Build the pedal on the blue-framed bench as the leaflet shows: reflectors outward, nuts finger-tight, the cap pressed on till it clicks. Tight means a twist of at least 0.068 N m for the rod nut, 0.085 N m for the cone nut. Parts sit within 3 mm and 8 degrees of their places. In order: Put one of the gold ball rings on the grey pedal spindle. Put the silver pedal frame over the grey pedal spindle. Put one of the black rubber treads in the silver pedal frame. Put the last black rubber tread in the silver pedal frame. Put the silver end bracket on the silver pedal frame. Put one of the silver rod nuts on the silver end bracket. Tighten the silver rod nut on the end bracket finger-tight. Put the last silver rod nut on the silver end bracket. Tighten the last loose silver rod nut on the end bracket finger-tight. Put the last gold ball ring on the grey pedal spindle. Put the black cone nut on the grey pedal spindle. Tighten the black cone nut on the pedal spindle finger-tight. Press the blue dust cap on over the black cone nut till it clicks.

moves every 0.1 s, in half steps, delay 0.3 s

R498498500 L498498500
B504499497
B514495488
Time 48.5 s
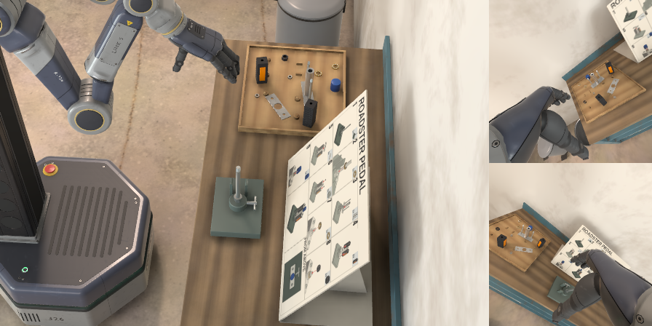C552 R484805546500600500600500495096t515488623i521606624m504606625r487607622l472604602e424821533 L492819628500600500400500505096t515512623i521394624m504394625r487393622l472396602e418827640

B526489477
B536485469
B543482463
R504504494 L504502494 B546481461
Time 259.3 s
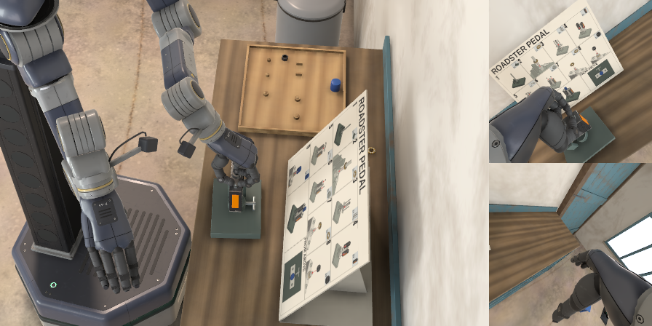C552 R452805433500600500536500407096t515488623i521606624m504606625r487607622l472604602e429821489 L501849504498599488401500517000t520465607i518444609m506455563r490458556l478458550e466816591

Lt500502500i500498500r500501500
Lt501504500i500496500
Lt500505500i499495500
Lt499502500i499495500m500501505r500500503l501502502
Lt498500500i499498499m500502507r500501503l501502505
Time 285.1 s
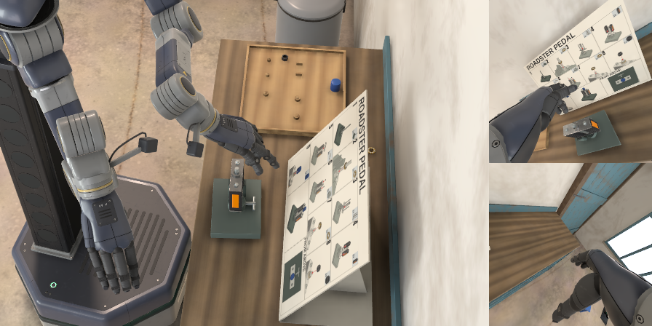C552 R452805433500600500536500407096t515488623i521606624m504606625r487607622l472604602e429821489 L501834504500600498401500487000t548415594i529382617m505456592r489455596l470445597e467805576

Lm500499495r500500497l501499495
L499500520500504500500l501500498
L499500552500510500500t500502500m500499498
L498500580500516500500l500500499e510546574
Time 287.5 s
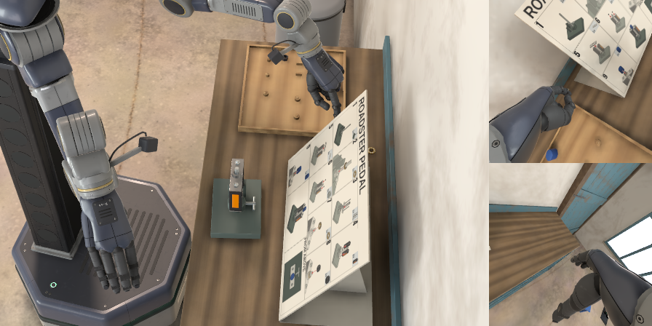C552 R452805433500600500536500407096t515488623i521606624m504606625r487607622l472604602e429821489 L553862572493600504419492558000t533422594i529390621m505460564r490463559l478463555e471821625

L537536488
L525536489
L519536489
L514526491
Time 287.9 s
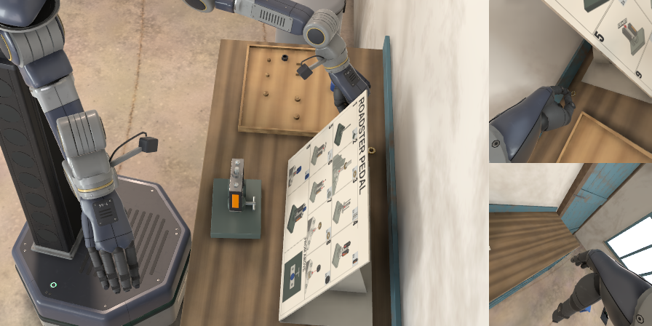C552 R452805433500600500536500407096t515488623i521606624m504606625r487607622l472604602e429821489 L566871569493600504419492558000t533422594i529390621m505460564r490463559l478463555e481813620

L506510496
L498502500
hold
hold
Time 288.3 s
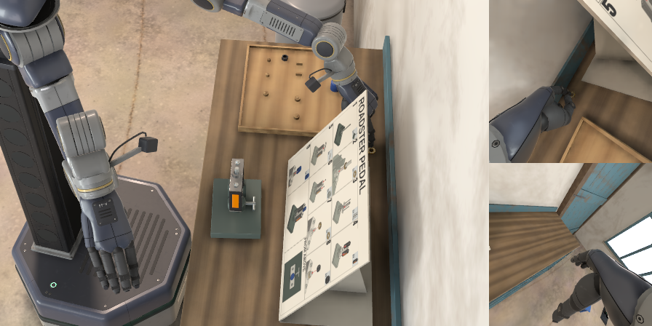C552 R452805433500600500536500407096t515488623i521606624m504606625r487607622l472604602e429821489 L570877567494600504419492558000t533422594i529390621m505460564r490463559l478463555e484810616

L500504498
L504512496500502498500
L502512498
L498508500
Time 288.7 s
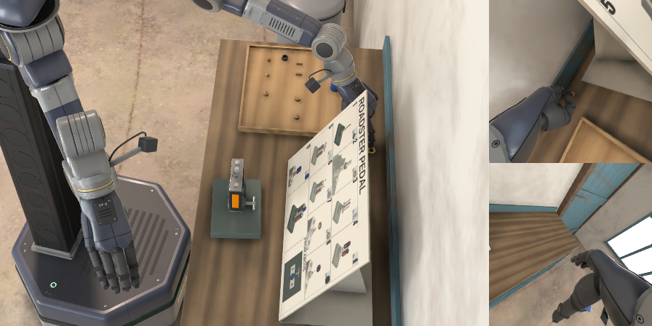C552 R452805433500600500536500407096t515488623i521606624m504606625r487607622l472604602e429821489 L570877567494600504419493558000t533422594i529390621m505460564r490463559l478463555e484810616

L484502501
L468500502
L462500504
L462500502
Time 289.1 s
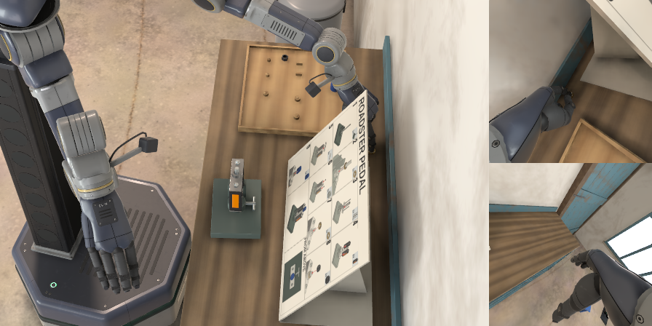C552 R452805433500600500536500407096t515488623i521606624m504606625r487607622l472604602e429821489 L569879566495600504420494559000t533422594i529390621m505460564r490463559l478463555e484810616

L464500502
L464500502
L464500502
L464500502
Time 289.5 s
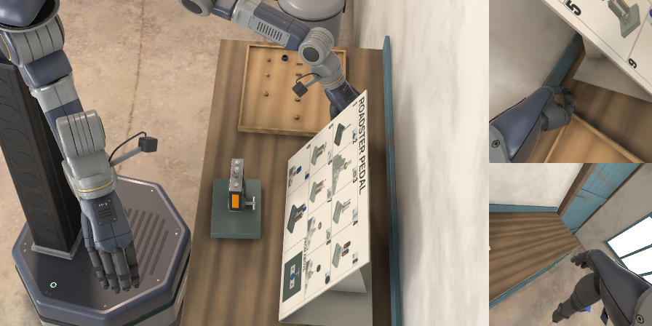C552 R452805433500600500536500407096t515488623i521606624m504606625r487607622l472604602e429821489 L562879567495600504419494559000t533422594i529390621m505460564r490463559l478463555e478815619

L464500502
L468500502i499501501
L480500501
L494496500
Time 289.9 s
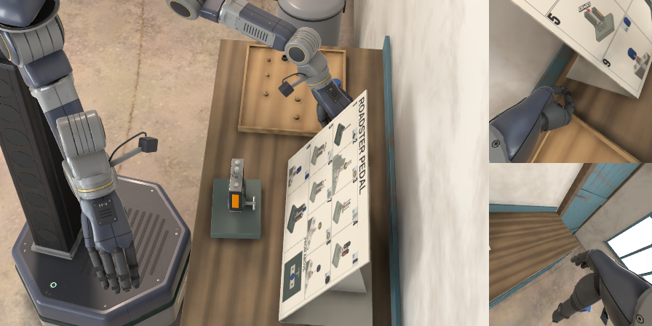C552 R452805433500600500536500407096t515488623i521606624m504606625r487607622l472604602e429821489 L555879567495600504419494559000t533422594i529390621m505460564r490463559l478463555e471820621

L498476502500498500500i500502501
L496454500500496500500
L490444499498488496500i501500500
L484444499496480492500
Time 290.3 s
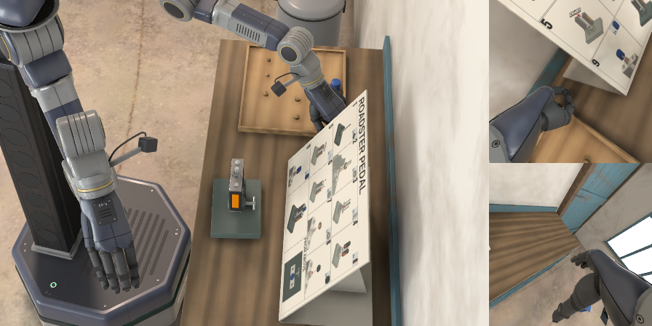C552 R452805433500600500536500407096t515488623i521606624m504606625r487607622l472604602e429821489 L551878567495600504419494559000t533422594i528390622m505460564r490463559l478463555e468822622

L484454499496482492500
L488468499496486494500
L494484498498492498500
hold
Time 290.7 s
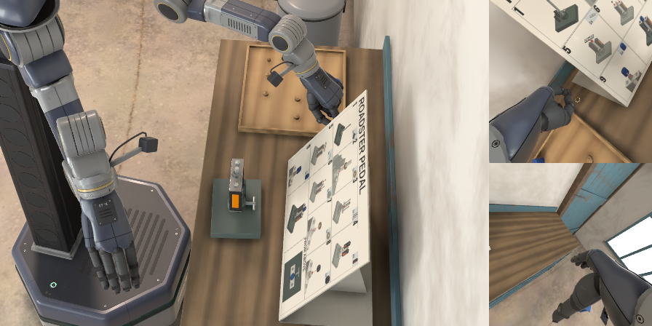C552 R452805433500600500536500407096t515488623i521606624m504606625r487607622l472604602e429821489 L549867566499600501413498550000t533422594i529391622m505460564r490463559l478463555e464824622

hold
hold
L498498502
Lt500507508i498500500
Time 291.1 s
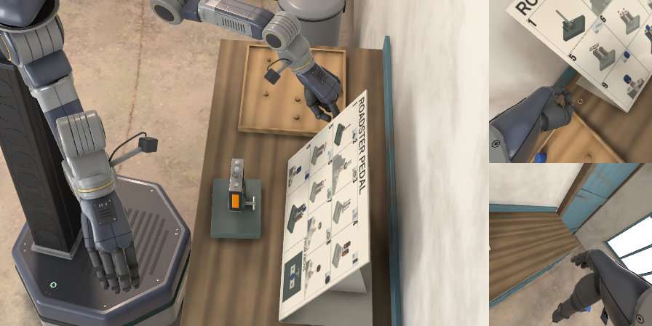C552 R452805433500600500536500407096t515488623i521606624m504606625r487607622l472604602e429821489 L548864566500600500411500546000t533422594i529390622m505460564r490463559l478463555e462825622

Lt497529525i493501501m500499503r500499501
Lt491557532i490503502m501499505r501500502l501499501
Lt487572522i491504502m501498508r500499505l501499503
Lt485562505i493504501r500499504
Lt490539496i496502500m500498505
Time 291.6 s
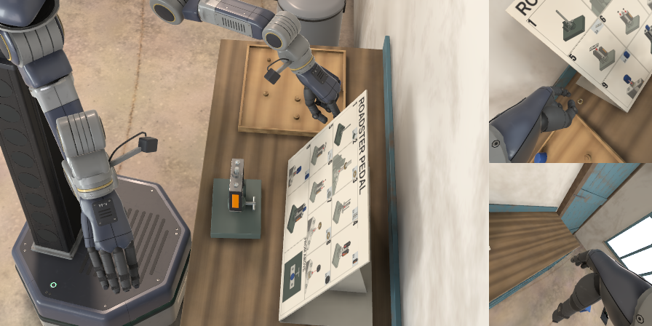C552 R452805433500600500536500407096t515488623i521606624m504606625r487607622l472604602e429821489 L548864566500600500411500546000t532438611i524390622m505459566r490462559l478463555e462825622

Lr500499501l500500501
Lr500499501
Lr500499501l501499501
Lr500499502
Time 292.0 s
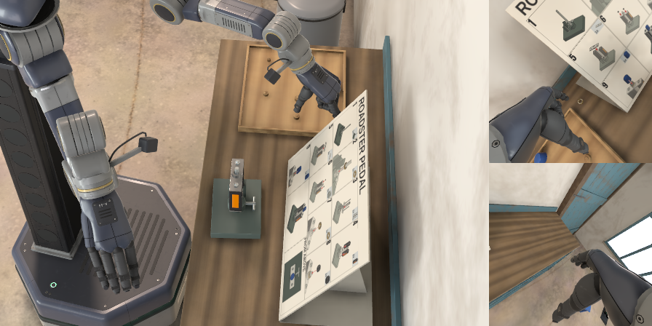C552 R452805433500600500536500407096t515488623i521606624m504606625r487607622l472604602e429821489 L548864566500600500411500546068t516509624i516395624m506457573r490461564l478462558e462825622

Ll500499501
L510508493498496500500t500492501i500515502l500500501
L531522480494490502500t500488502i500519497e536482492
L550536467490484505500t500487501i500516494
L562546461488480505500t499489497i500513483
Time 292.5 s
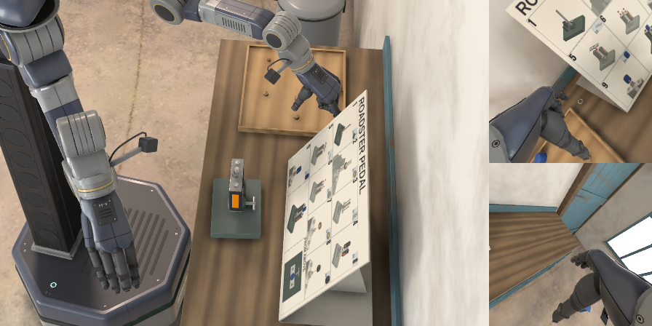C552 R452805433500600500536500407096t515488623i521606624m504606625r487607622l472604602e429821489 L549865565500600499411500545068t516511623i515398624m506457574r490460566l478461559e463825622

L552550463490482503500t500490491i501511486
L531550478492490500500t500487483i501510491
L512538493496494500500i501510498
L502518500t501489491i501505500
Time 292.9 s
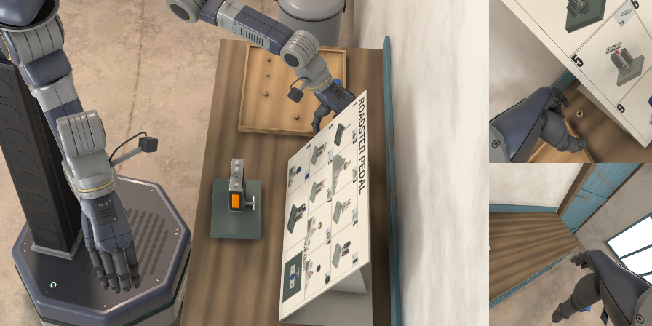C552 R452805433500600500536500407096t515488623i521606624m504606625r487607622l472604602e429821489 L560873557497600493406499534042t515496623i515420613m506457574r490460566l479461560e472820617

Lt501489497i500504500
Lt500498499i500503499
Lt500493497i502511496m500500498r500500498l500499498
Lt500499499i500501500m500499500r500500501l501500500
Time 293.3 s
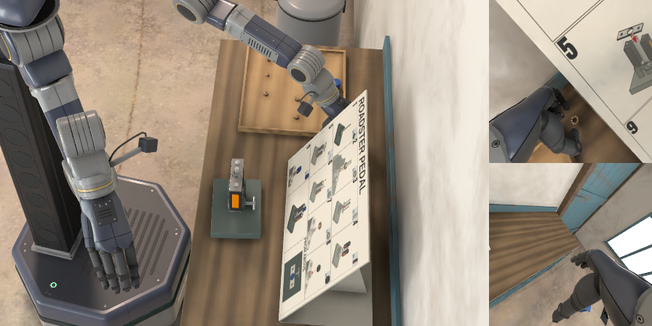C552 R452805433500600500536500407096t515488623i521606624m504606625r487607622l472604602e429821489 L563880555496599491405499530021t516480607i517430608m506457574r490460566l479461560e476816613

Lm500500501r500500501
L498502502t501500501i499495502r500500501l500500501
L498510502498502498500t501499501
L498516502
